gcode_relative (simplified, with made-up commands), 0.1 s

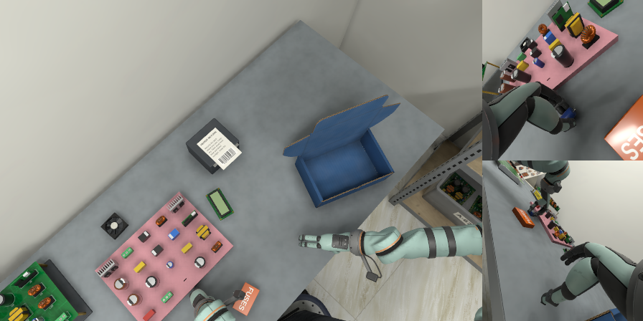R 352 -162 58, 22 26 -94, 60 72 34, 67, tips 12 -1 105, 18 79 105, 4 79 105. L 368 161 16, -26 -12 -96, -86 -42 29, 19, tips 13 -23 105, 17 -54 105, 3 -54 106. Base. Camera 346 69 1096, 29 -16 -94, -50 -86 0

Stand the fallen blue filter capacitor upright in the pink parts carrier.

T1 G91 G1 X0.0 Y0.0 Z0.0 A0.0 B0.0 C0.0 S67.4
T2 G91 G1 X0.0 Y0.0 Z0.0 A0.0 B0.0 C0.0 S31.9
T2 M100 (index) 0.0 -1.7 -0.1
